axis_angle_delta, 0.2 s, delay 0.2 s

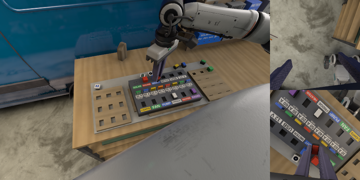R 414 -292 110, 0 0 -100, -34 94 0, 19. L 349 400 276, 0 0 -100, 20 -98 0, 128. Base. Head -28 53. Camera 135 -35 504, 53 -28 -80, -47 -88 0

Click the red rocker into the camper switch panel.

right position: -5.5 -4.8 0.0; rotation: 0.00 0.02 -1.00 17.6; gripper: 0.0
left position: 0.0 0.0 0.0; rotation: 0.92 -0.38 -0.06 0.1
base: 0.0 0.0 0.0
head: -0.1 0.0
